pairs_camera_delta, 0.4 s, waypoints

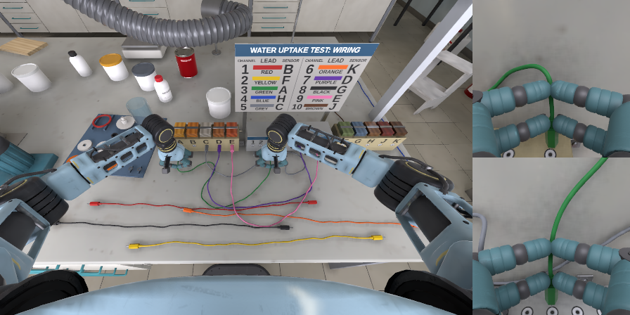R 129 25 727, 0 48 88, -100 0 0, 0, tips 19 -7 109, 19 7 109, -19 9 109, -19 -9 109. L -221 25 727, 0 48 88, -100 0 0, 0, tips 19 6 109, 19 -8 109, -19 -8 109, -19 9 109. Base. Head 0 56. Camera 643, 0 -55 -83

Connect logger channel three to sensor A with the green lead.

R: position x=+0 y=-11 z=+6 rotation rx=+0.0 ry=-0.2 rz=-0.4 thumb thumb_x=+0 thumb_y=+2 thumb_z=-1 index index_x=+0 index_y=-3 index_z=-2 middle middle_x=+0 middle_y=-4 middle_z=-3 ring ring_x=+0 ring_y=+4 ring_z=-3 | L: position x=+0 y=-11 z=+6 rotation rx=+0.0 ry=+0.9 rz=+1.3 thumb thumb_x=+0 thumb_y=-3 thumb_z=-2 index index_x=+0 index_y=+4 index_z=-3 middle middle_x=+0 middle_y=+3 middle_z=-2 ring ring_x=+0 ring_y=-3 ring_z=-2 | base forward=+0 left=+0 turn_left=+0.0 | head pan=+0.1 tilt=-0.1
